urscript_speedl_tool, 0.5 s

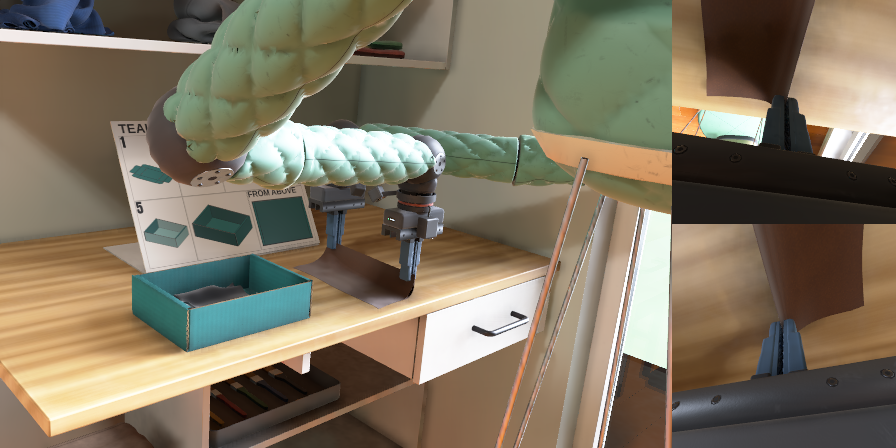R 24 377 1307, 0 100 -1, -78 0 -63, 2. L 160 377 1140, 0 100 0, 78 0 63, 2. Base. Camera 1221, 2 25 97, 100 -7 0

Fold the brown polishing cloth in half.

speedl(in_tool([-0.003, -0.055, 0.043, 0.00, 0.00, 0.00]), a=5) # right
rq_move(243) # right
speedl(in_tool([0.005, 0.055, 0.043, 0.00, 0.00, 0.00]), a=5) # left
rq_move(242) # left
set_base([0.000, 0.000, 0.000])
